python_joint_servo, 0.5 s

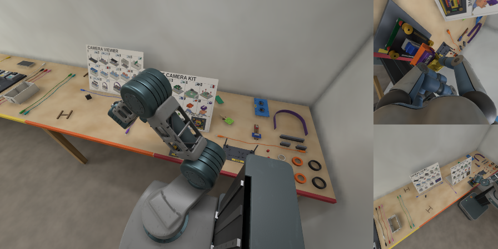R joints 122 -107 33 114 64 66 115, 86 -340 138, -74 -17 -65, -67 13 73, 0, tips 0 21 129, 23 0 161, 0 -19 96, -23 0 161. Torso joints 582. Base. Head -74 50. Camera -39 89 750, 17 -61 -77, -96 -27 0
arm.servo_j([2.135, -1.868, 0.582, 1.982, 1.111, 1.155, 2.014])
arm.gripper.move(0.000)
arm.move_thumb(0.000, 0.021, 0.129)
arm.move_index(0.023, 0.000, 0.161)
arm.move_middle(0.000, -0.019, 0.096)
arm.move_ring(-0.023, 0.000, 0.161)
torso.move(0.582)
base.move(0.000, 0.000, 0.000)
head.move(-1.299, 0.878)

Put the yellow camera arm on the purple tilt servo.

arm.servo_j([2.118, -1.858, 0.593, 1.974, 1.119, 1.160, 2.014])
arm.move_thumb(0.000, 0.028, 0.121)
arm.move_index(0.008, 0.000, 0.155)
arm.move_middle(0.000, -0.024, 0.098)
arm.move_ring(-0.009, 0.000, 0.155)
